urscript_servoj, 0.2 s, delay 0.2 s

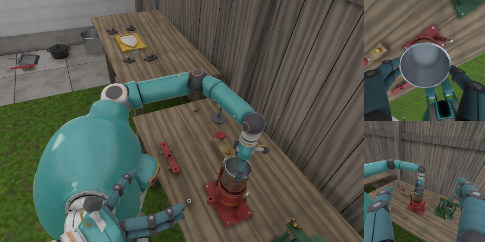R joints 26 76 90 143 -54 83 -63, 186 -253 1336, 77 63 -10, 64 -74 21, 126, tips 0 -75 146, 12 74 147, -12 74 147. L joints 106 37 -74 80 -82 92 -42, 507 28 1015, 0 0 -100, -30 -95 0, 94, tips 0 57 145, 12 -53 147, -12 -53 147. Torso joints 468. Base. Camera 205 -512 1794, 9 71 -70, 100 -8 5
servoj([0.4487, 1.3273, 1.5665, 2.5028, -0.9473, 1.4502, -1.0952]) # right
rq_move(0) # right
set_thumb([0.000, -0.075, 0.146]) # right
set_index([0.012, 0.074, 0.147]) # right
set_middle([-0.012, 0.074, 0.147]) # right
servoj([1.8493, 0.6494, -1.2989, 1.4039, -1.4252, 1.6092, -0.7290]) # left
rq_move(66) # left
set_thumb([0.000, 0.057, 0.145]) # left
set_index([0.012, -0.053, 0.147]) # left
set_middle([-0.012, -0.053, 0.147]) # left
set_torso([0.468])
set_base([0.000, 0.000, 0.0000])

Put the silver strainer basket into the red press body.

servoj([0.4486, 1.3271, 1.5665, 2.5033, -0.9475, 1.4497, -1.0944]) # right
servoj([1.8154, 0.6445, -1.3147, 1.4083, -1.4532, 1.5769, -0.7316]) # left
rq_move(96) # left
set_thumb([0.000, 0.041, 0.146]) # left
set_index([0.012, -0.041, 0.147]) # left
set_middle([-0.012, -0.041, 0.147]) # left
